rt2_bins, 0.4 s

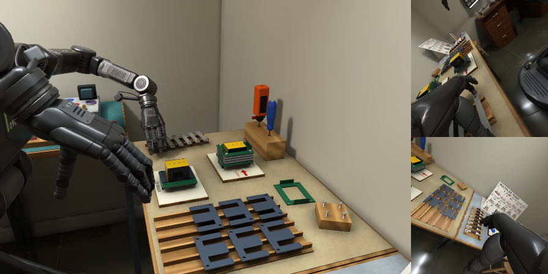R 355 -380 276, 1 -1 -100, 100 0 1, 96, tips 15 -12 123, 21 106 124, 4 106 125, -13 107 122, -28 104 102. L 372 265 22, 2 -7 -100, -19 98 -7, 96, tips 16 21 118, 22 -113 120, 4 -86 125, -13 -114 118, -28 -110 98. Base. Camera 455 -765 529, 10 90 -42, 99 -11 0

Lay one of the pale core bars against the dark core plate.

0 128 128 128 128 128 128 0 128 128 128 128 128 128 128 128 128 128 128 128 128 128 128 128 128 129 128 128 128 0 128 128 128 128 128 128 129 127 128 128 128 128 128 128 128 128 128 128
